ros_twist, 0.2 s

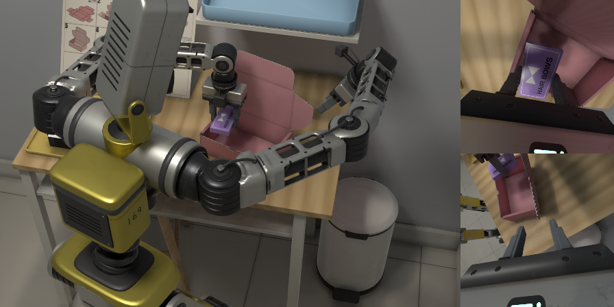R 572 -207 205, -8 58 -81, 100 0 -10, 45. L 471 44 108, -1 0 -100, 23 -97 0, 54. Base. Camera -767 -771 1457, 59 38 -71, 53 -85 -1

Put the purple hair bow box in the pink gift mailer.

right_twist: {linear: {x: 0.000, y: 0.000, z: 0.000}, angular: {x: 0.00, y: 0.00, z: 0.00}}
right_gripper: {position: 0.045}
left_twist: {linear: {x: 0.038, y: -0.235, z: 0.000}, angular: {x: -0.03, y: 0.00, z: -0.45}}
left_gripper: {position: 0.044}
cmd_vel: {linear: {x: 0.000, y: 0.000}, angular: {z: 0.00}}
